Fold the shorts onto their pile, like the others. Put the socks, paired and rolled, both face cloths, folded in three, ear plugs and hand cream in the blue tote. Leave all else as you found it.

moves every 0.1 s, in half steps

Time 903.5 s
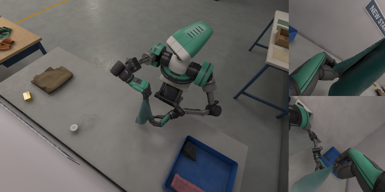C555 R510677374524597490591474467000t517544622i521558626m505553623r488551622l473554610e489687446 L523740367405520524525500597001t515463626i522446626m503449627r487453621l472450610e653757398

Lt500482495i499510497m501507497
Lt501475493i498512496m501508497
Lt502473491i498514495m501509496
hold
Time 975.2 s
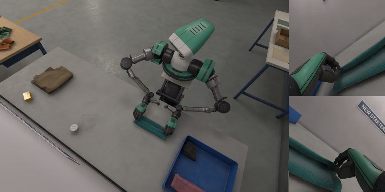C555 R503782387469579447460438432001t517544622i522561626m504558625r488553621l472555609e473715479 L555781358469579447539562568000t516456622i522441626m504443625r488448622l473446609e664742398

R500498497 L499496498
R499496496t500507497i499489497m500496498 L499496496t500493497i499510497r500499500l500499500
R496496495t499503499i499492498m500497499r500502500l500502500 L498496494t500501500i499505498m500500499r500495500l500496500
R496496495t499495501i499496498m500500499r500506500l500506500 L498496494t499508502i499501499m500498500r500492500l500494500
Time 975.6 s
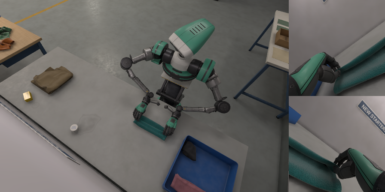C555 R502782386469579447460438432001t517543622i521561626m504558625r488554621l473556609e473714479 L554781357469579447539562568001t516458622i521441626m504442625r488445622l473443609e664742397

R496496495t498488502i500501499m500504500r500508500l500508500 L496494495t499513502i500496499m500494500r500492499l499491500
R498494494t498490502i500500499m500503500 L496494495i500497500m500497500r500495500l500495500
R498494494t499487501i500506500m500507500r500508500l500508500 L498496494t500510501i500493501m500494501r500493500l500493500
R496494495t500494501i500503500m500503500r500504500l500504500 L498496494t500503500i500497500m500497500r500496500l500497500
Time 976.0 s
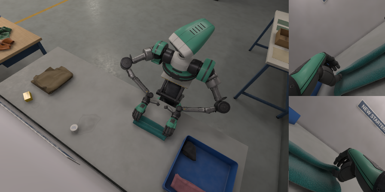C555 R502781385469579447460438432019t515529624i521563625m504564625r488564621l473566609e473714478 L554780356469579447539562568020t515471624i521436625m504437625r488436621l473434609e664742397

R496494495t500493500i500507500m500506500r500507500l500507500 L496494495t500505500i500494500m500494500r500493500l500493500
R497496497t500498500i500503500m500503500r500503500l500503500 L496494495t500501500i500498500m500498500r500498500l500498500
R499496498t500495500i500506500m500506500r500506500l500506500 L497494497t500506500i500494500m500494500r500494500l500494500
R499496498t500498500i500502500m500502500r500502500l500502500 L499496498t500502500i500498500m500498500r500498500l500498500
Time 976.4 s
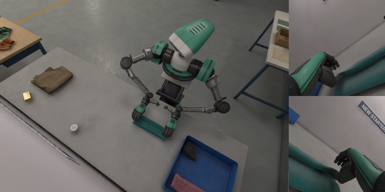C555 R501780384469579447460438432030t515524624i521569625m504569625r488570621l473572609e473713479 L553779355469579447539562568029t515475624i521431625m504431625r487431621l472429609e663742397

R500496497t500494500i500506500m500506500r500506500l500506500 L499496498t500507500i500494500m500493500r500493500l500493500
R500496497t500498500i500502500m500502500r500502500l500502500 L500496500t500502500i500498500m500498500r500498500l500498500
R501496502t500495500i500505500m500505500r500505500l500505500 L501496502502500499500t500506500i500495500m500494500r500494500l500494500
R502496506502500499500t500497500i500502500m500502500r500502500l500502500 L504496505t500502500i500498500m500498500r500498500l500498500
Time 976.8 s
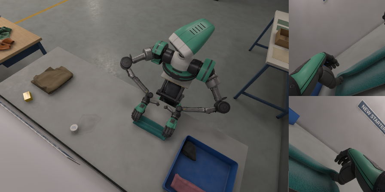C555 R501779384469579447460439432039t515520624i521574625m504574625r487574621l473576609e473713479 L553778355469579447540561569039t515480624i521426625m504426625r487425621l472423609e663741397

R506496510504500499500t500495500i500505500m500505500r500505500l500505500 L505496509503500497500t500505500i500495500m500495500r500495500l500495500
R509496514506500498500t500498500i500502500m500502500r500502500l500502500 L506498513505500496500t500502500i500498500m500498500r500498500l500498500
R510496518506500495500t500496500i500504500m500504500r500504500l500504500 L509496516506500498500t500505500i500496500m501496500r500496500l500496500
R511496519506500495500m500502500r500502500l500502500 L513496518507500496500t500502500i500498500m501498500r500498500l500498500
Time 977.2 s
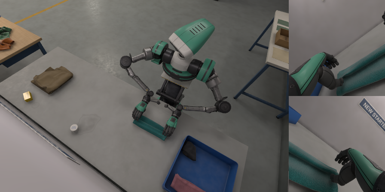C555 R503779387471582450459443429047t514516624i521578625m504578625r487578621l473580610e472712480 L555778358471582450541558571047t514484624i521422625m504422625r487421621l472419610e664741397

R514496522507498496500t500496500i500504500m500504500r500504500l500504500e495486507 L512496521509500495500t500505500i500496500m500496500r500496500l500496500
R514498522507500496500i500502500m500502500r500502500l500502500 L512496521508500494500t501502500i500498500m500498500r500498500l500498500
R512498524509500495500t501496500i500504500m500504500r500504500l500504500 L512496521506500495500t501504500i500496500m500496500r500496500l500496500e507488496
R512498524509500495500t501498500i500502500m500502500r500502500l500502500 L511496519507500496500t500502500i500498500m500498500r500498500l500499500
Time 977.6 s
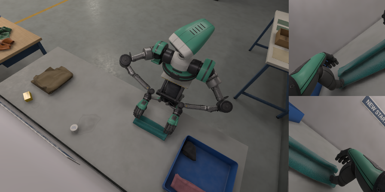C555 R506778392474585455457448426055t515512624i521582625m504582625r487582621l473585610e471710482 L557777363474585455543552574054t515488624i521419625m504418625r487418621l472415610e666739396

R512498521507500496500t500496500i500504500m500504500r500504500l500503500 L511498519507500496500t500504500i500496500m500496500r500496500l500497500
R510498518507500496500t500498500i500502500m500502500r500502500 L510498518507500496500t500502500i500498500m500498500r500498500l500499500
R509498514t500496500i500504500m500504500r500504500l500503500 L507498512t500504500i500496500m500496500r500496500l501498500
R506498510503500497500 L505498509503500497500l500497500
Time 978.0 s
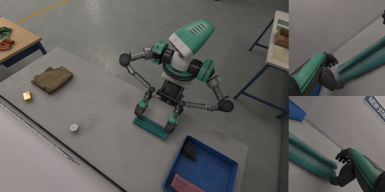C555 R508778396476588458456452424062t515509624i521585625m504585625r487586622l472589609e471710484 L559777366476588458544548576062t515491624i521415625m504414625r487414621l473413609e668737397

L502500506503500497500m500498500
R501500502
hold
hold
R499498496506500498500 L497498497505500496500
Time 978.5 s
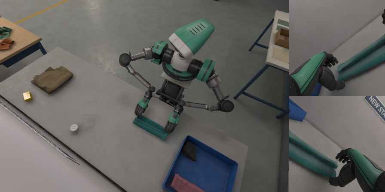C555 R508778397477588459456453424064t515507624i521587625m504586625r487587621l472589609e470710484 L560777367477588459545547576064t515493624i521414625m504413625r487413621l473412610e668737396

R497496490512498495500 L495496494510500494500
R494494484515496493500 L491494492514502491500
R495494481518498490500e500478497 L488494489515504490500
R496494480519498489500e502474493 L487494488518504490500
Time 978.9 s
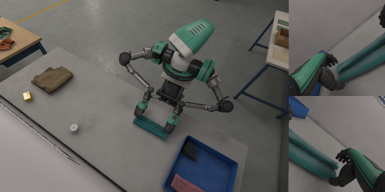C555 R507778394482593469455464419064t515507624i521587625m504587625r487587621l472589609e471706484 L558776365482593468548537580064t515493624i521414625m504413625r487413621l473412610e665736394

R496492480519496489500e504472492 L490496488521502488500
R496494480521496488500 L488494489521502488500
R496494480524496488500 L487494488521504488500
R497494481522496489500 L488496489522504486500
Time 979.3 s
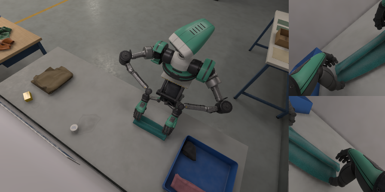C555 R507777390491598484455481413064t515507624i521587625m504587625r487587621l472589609e472701481 L555776363490598484553519583064t515493624i521414625m504413625r487413621l473412610e660734391

R497494484521496488500 L489496491521504488500
R500496487521496488500 L490496495519504489500
R501498492519496489500 L492496496518502487500
R502502493518498490500e512488480 L493502498518502487500
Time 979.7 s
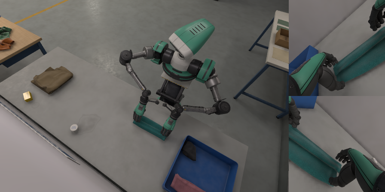C555 R506777387499600499456499410064t515507624i521587625m504587625r487587621l472589609e473699478 L554775363499600499556501583064t515493624i521414625m504413625r487413621l473412610e654732388

R502506493519498492500 L493506498518502487500
R503512495521496490500 L496514498518504487500
R505518496519496489500 L496516498517504489500
R503520495518498490500 L496520498517502489500
